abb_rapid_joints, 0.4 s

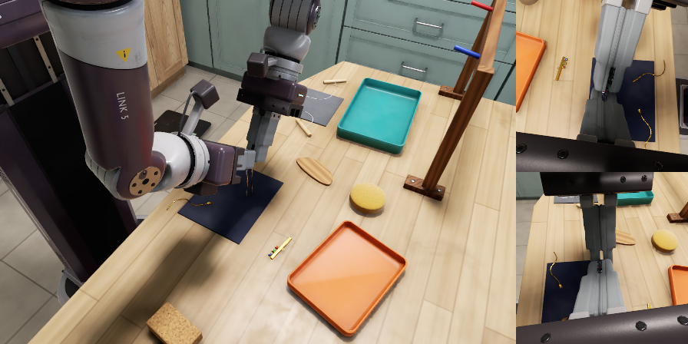R joints -12 69 16 103 -66 -57 155, 385 59 123, 9 81 -58, 97 5 23, 4. L joints 5 55 27 102 -82 -36 162, 387 88 113, 8 -58 -81, -99 2 -11, 4. Torso joints 866. Camera 637 -279 531, -39 58 -72, 83 56 0
T_ROB_R: MoveAbsJ [-12.4,69.0,15.6,102.7,-66.3,-57.4,155.3], vmax, fine, tool0;
T_ROB_R: g_MoveTo 3.6;
T_ROB_L: MoveAbsJ [5.2,55.0,27.1,101.7,-82.2,-36.1,162.4], vmax, fine, tool0;
T_ROB_L: g_MoveTo 4.1;
Set_torso [866.1];

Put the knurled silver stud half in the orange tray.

T_ROB_R: MoveAbsJ [-12.2,66.6,20.5,99.3,-67.1,-57.2,110.4], vmax, fine, tool0;
T_ROB_R: g_MoveTo 0.0;
T_ROB_L: g_MoveTo 0.0;
